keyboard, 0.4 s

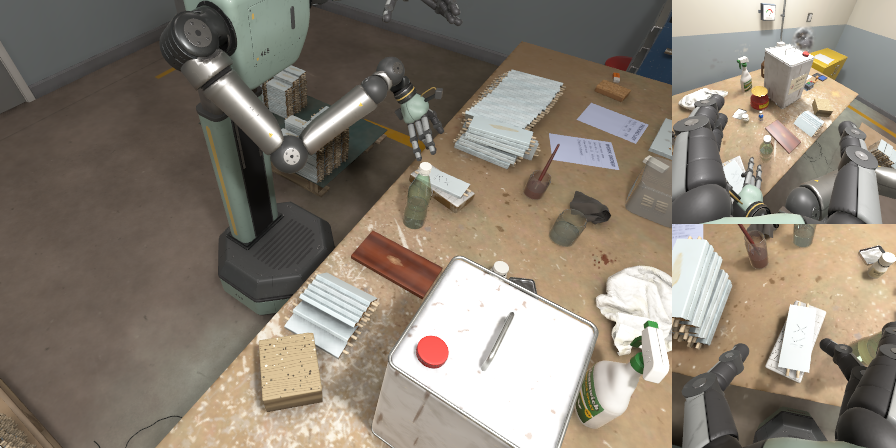R 298 775 994, 62 72 -30, -37 -6 -93, 83, tips 0 -51 145, 23 102 129, 0 50 147, -23 102 129. L 188 413 956, 11 36 -93, -99 -8 -14, 126, tips 0 76 145, 23 -74 147, 0 -74 147, -23 -103 129. Camera 938, 1 76 65, 100 -1 0

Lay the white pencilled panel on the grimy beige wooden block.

R> d28 f45 s36 i5 e11 j5
